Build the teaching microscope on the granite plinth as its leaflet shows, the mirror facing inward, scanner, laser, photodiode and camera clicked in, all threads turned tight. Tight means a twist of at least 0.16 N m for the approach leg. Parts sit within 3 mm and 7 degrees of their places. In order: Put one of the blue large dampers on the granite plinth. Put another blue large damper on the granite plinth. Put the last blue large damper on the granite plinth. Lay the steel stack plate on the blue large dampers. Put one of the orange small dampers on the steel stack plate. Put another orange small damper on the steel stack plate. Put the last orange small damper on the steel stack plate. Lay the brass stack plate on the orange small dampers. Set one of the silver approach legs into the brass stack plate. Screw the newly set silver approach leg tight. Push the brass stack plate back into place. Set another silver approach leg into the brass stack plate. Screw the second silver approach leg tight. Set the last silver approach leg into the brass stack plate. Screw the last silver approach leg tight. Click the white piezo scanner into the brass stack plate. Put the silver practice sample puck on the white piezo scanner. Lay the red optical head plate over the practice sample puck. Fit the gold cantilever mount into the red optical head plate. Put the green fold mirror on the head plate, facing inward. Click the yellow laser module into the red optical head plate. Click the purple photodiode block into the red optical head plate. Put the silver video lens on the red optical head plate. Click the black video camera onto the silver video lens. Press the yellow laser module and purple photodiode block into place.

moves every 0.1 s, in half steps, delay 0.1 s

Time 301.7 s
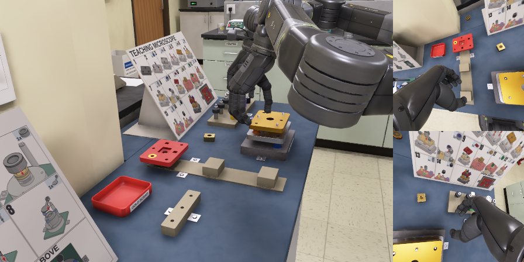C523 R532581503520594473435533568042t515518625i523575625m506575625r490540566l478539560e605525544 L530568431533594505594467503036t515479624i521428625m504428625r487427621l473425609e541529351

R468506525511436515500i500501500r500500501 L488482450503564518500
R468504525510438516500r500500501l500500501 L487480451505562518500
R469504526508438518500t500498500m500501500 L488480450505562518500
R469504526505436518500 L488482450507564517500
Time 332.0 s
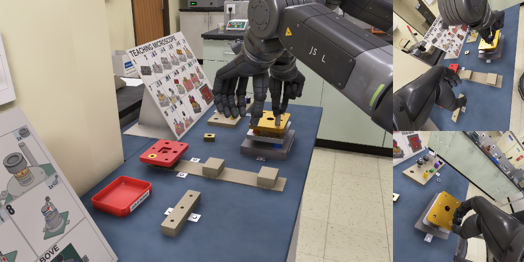C523 R549577459500600500547500589018t515530624i524563625m506564625r490543556l478542551e586504491 L520559402500600500538500408036t515479624i521428625m504428625r487427621l473425609e566537318

R504498501500498500500t501507498i499497499m500497499
R504498501500496500500t500499500i500501500m500501500
hold
R502496501500498500500t500499500i500502500m500502500e497506500
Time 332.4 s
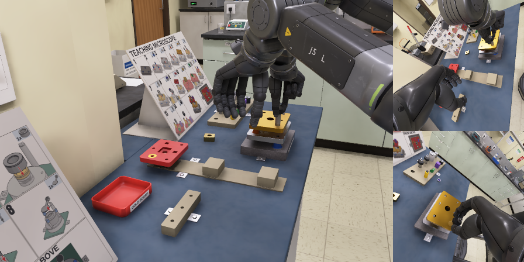C523 R549577459500600500545500589021t516529625i524564625m506565625r490543556l478542551e586504491 L520559402500600500538500408036t515479624i521428625m504428625r487427621l473425609e566537318

R502498501500472500500t500498500i500502500m500502500e494518519
R504500501500428500500t500497500i500504500m500503500e490536545
R504500501500400500500t500496500m500503500e493544563
R502496501499394502500i500503500m500502500r500498504l500498504e499542568
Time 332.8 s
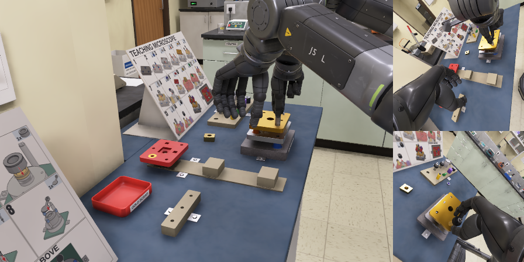C523 R549577459501600500512500599026t515526625i524567625m506568625r490543556l478542551e585508496 L520559402500600500538500408036t515479624i521428625m504428625r487427621l473425609e566537318

R502496501499394502500l500499503e512508559
R503498500500394503500r500498507l501498506
R503498500502392501500i499501500l500500503e533480566
R503498500500392500500l500500503e535504581
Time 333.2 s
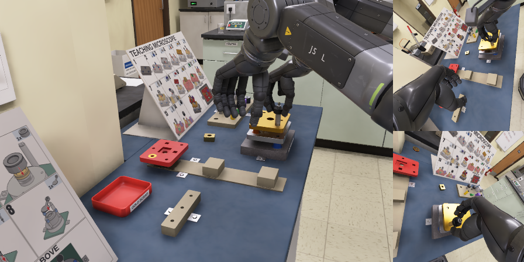C523 R549577459500600500438500579030t515524625i524569625m506569625r490541561l478540555e587511511 L520559402500600500538500408036t515479624i521428625m504428625r487427621l473425609e566536318

R504498501500392500500r500500502l500500502
R503500503498392499500r500500502
R503498503498392499500r500500502e553526589
R503498503497396500500l500500501
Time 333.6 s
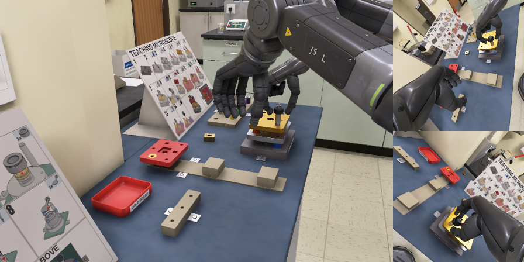C523 R549577459501600501401501510030t515524625i523569625m506569625r490541564l478540558e596513529 L520559402500600500538500408036t515479624i521428625m504428625r487427621l473425609e566537317

R504498501497402500500r500499501
R502500501497412500500r500499501
R499498502497420500500l501499501
R500498503497422500500
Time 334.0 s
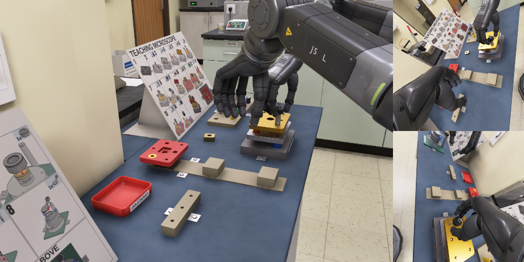C523 R550577459500600501417501444031t515524625i523569625m506569625r490540566l478540559e605520542 L520559402500600500538500408036t515479624i521428625m504428625r487427621l473425609e566536317

R502498501498420499500
R502498501500416500500e480584496
R502498501500410500500e464612477
R502500504500400500500
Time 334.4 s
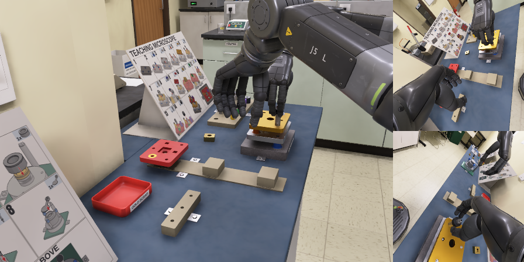C523 R550577459500600501464501407031t515524625i523569625m506569625r490540566l479539559e604531544 L520559402500600500538500408036t515479624i521428625m504428625r487427621l473425609e566536317

R502500504500394500500
R502498501500400500500
R503498500498436499500
R504498501500474500500
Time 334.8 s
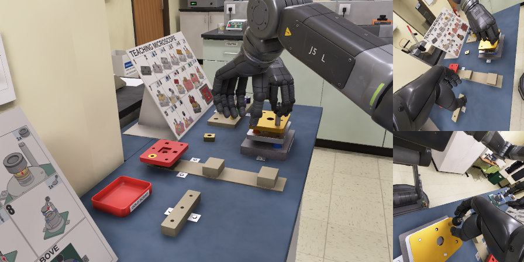C523 R549577459500600500533499406031t515524625i523569625m506569625r490540566l479539559e594544534 L520559402500600500538500408036t515479624i521428625m504428625r487427621l473425609e566536317

hold
hold
R502498501
hold
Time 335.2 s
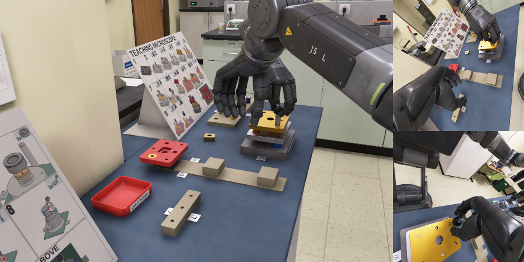C523 R550577460500600500538500407031t515524625i523569625m506569625r490540566l479539559e593544531 L520559402500600500538500408036t515479624i521428625m504428625r487427621l473425609e566536317

R501498498500502500500t500506500i500495500m500495500
R503498500500504500500
R503500503m500495500
R503500503500502500500t499500500i500495500m500495500
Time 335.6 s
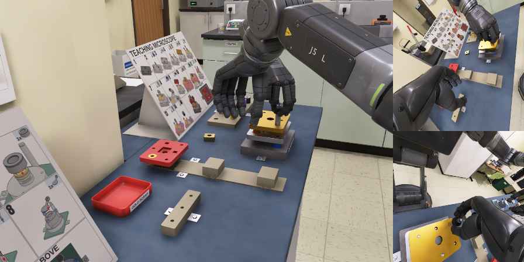C523 R550577459500600500536500407023t515528625i523565625m506565625r490540566l479539559e593544531 L520559402500600500538500408036t515479624i521428625m504428625r487427621l473425609e566536317

Ri500495500m500499500
Ri500495500
Rt500506499i500499500m500498499
Rt501512497i500498498m500495498r500501498l500500498
R503498503502524501500t501513496i499497498r500500497
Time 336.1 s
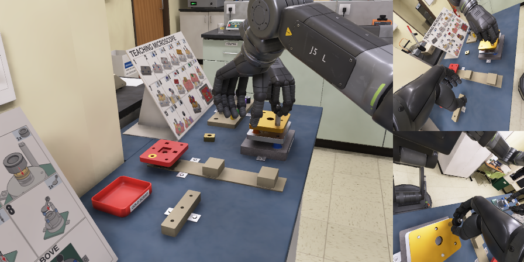C523 R550577459501600500536500407021t515528625i524563626m506564625r490540566l479539559e593544532 L520559402500600500538500408036t515479624i521428625m504428625r487427621l473425609e566536317

R503498500502566501500t501512497i499495498m500494498l501500497e534490546
R503498500500594500500r500500497
R503496500499602502500i499494499m500493498r500500497l501501497
R501498498499598502500t502513496i499493498m499492497r500500497
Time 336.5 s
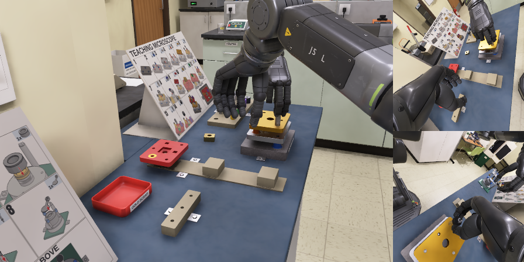C523 R550577459501600501487501401019t514530624i524563625m507564625r490540562l479539556e599542539 L520559402500600500538500408036t515479624i521428625m504428625r487427621l473425609e566537317

R501498498499592502500t503515496m499491497r500500497l500500498e527458527
R501498498499588502500r500500497l500500498
R501498498500588500500l500500498e497472495
R500496500498590499500m500493497r500501498l500501498
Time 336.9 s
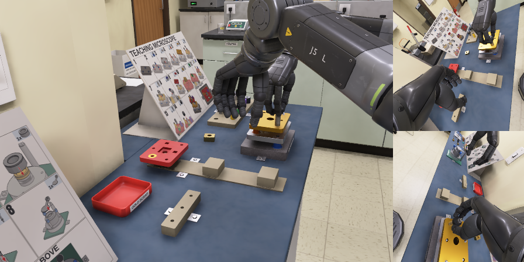C523 R550577459500600500428500431018t515529624i524562625m506563625r490540559l479540553e604534545 L520559402500600500538500408036t515479624i521428625m504428625r487427621l473425609e566537317

R500498500500596500500
R500498500500602500500
R500496500500606500500r499501499l500501499
R500498500502608501500
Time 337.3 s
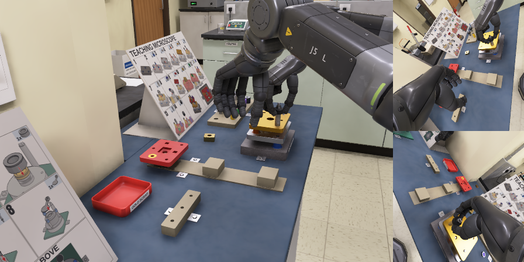C523 R549577459501600499400501495018t515529624i524562625m506563625r491541558l479541552e599530539 L520559402500600500538500408036t515479624i521428625m504428625r487427621l473425609e566536317

R500498500503610500500e444460406
R503498500501610498500r500501499e458422399
R503498500501610498500e474400393
R503496503501612498500e479430397
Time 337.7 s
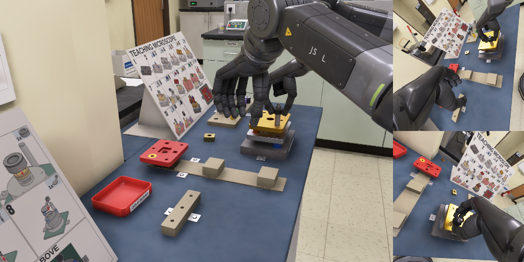C523 R549577459500600499426501568018t514529624i524562625m506563625r490542557l478541551e588521521 L520559402500600500538500408036t515479624i521428625m504428625r487427621l473425609e566537317

R503496503501610498500
R503498503501608498500
R504496501501600498500e481520449
R504496501501576498500e489506458
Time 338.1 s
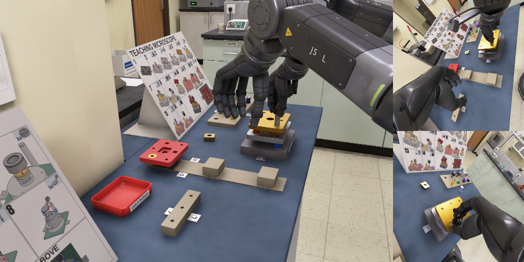C523 R549577459499600500496500600018t514529624i524562625m506563625r490542556l478541551e584515504 L520559402500600500538500408036t515479624i521428625m504428625r487427621l473425609e566537317

R503496500500558497500e497494470
R506498500500550497500t504515495r500501499e507456456
R506498500498546499500e520422438
R503496500500528500500e518442449
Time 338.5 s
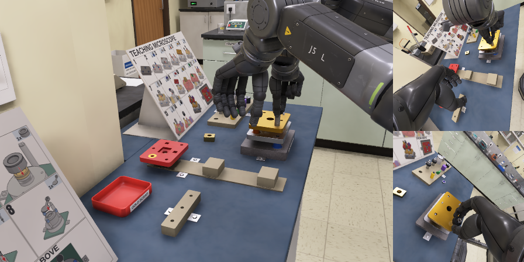C523 R549577459500600501539499592018t515529624i524562625m506563625r490542556l478541551e583512496 L520559402500600500538500408036t515479624i521428625m504428625r487427621l473425609e566536318

R503496500500510500500t503513497m500494498
Rt502510498i498494499
Rt502511498
Rt502510497m500494498
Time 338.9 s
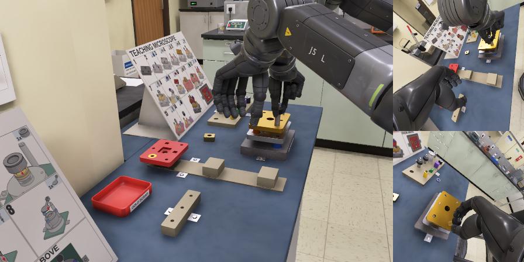C523 R549577459500600501547499588019t516529624i524563625m506563625r490543556l478541551e586504490 L520559402500600500538500408036t515479624i521428625m504428625r487427621l473425609e566537318

Rt502511497
R503496500
R504496501
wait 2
R503496500499498502500t501508498i500496498m500496498
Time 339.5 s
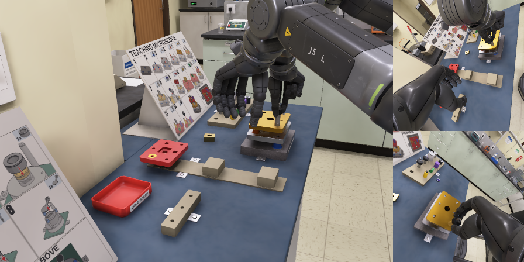C523 R549577459500600501547499589019t516529624i523563626m506563625r490543556l478541551e586504490 L520559402500600500538500408036t515479624i521428625m504428625r487427621l473425609e566537318

R503496500499496502500t500502500i500499500m500499500e496508505
Rt500499500i500501500m500501500
R504496501500492500500t500498500i499501500m500501500
R504498501500454500500t500498500i499502500m500502500e493520523
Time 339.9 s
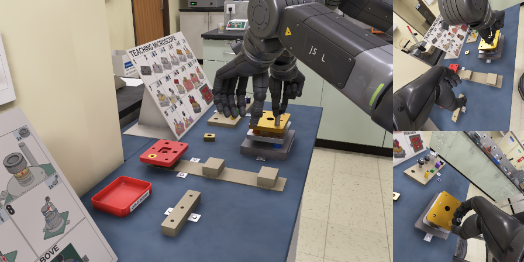C523 R549577459500600500545500590021t516528625i524564626m506564626r490543556l478541551e586505492 L520559402500600500538500408036t515479624i521428625m504428625r487427621l473425609e566537318

R504498501500414500500t500498500i500502500m500502500e490544557
R503500503500396500500t500496500i500505500m500505500r500499502l500499501e492552567
R502498501499394502500t499497500r500498504l500499503e504530565
R500498500499394502500e519492557
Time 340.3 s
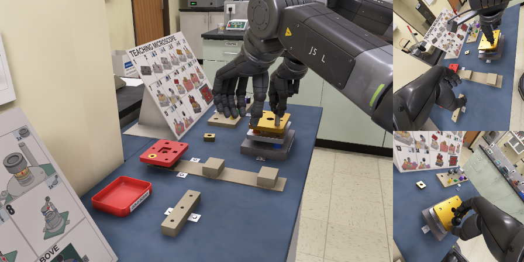C523 R549577459500600500484500599028t516525625i523568626m506568626r490542557l478541551e584512502 L520559402500600500538500408036t515479624i521428625m504428625r487427621l473425609e566537317

R503496500502394501500t499500500i500500499r500499506l501499505
R504496501502392501500l500499504
R504500501500392500500r500500504l500500503
R503500503498392499500m500499499l500500502
